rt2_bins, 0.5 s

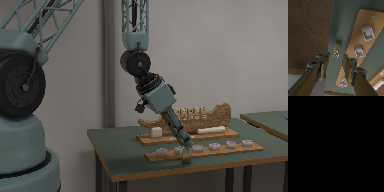R 606 324 90, 54 1 -84, -2 100 0, 40. Base. Camera 88 -853 516, 29 93 -20, 96 -30 1

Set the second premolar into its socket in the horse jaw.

0 134 128 112 128 128 128 197 128 128 128
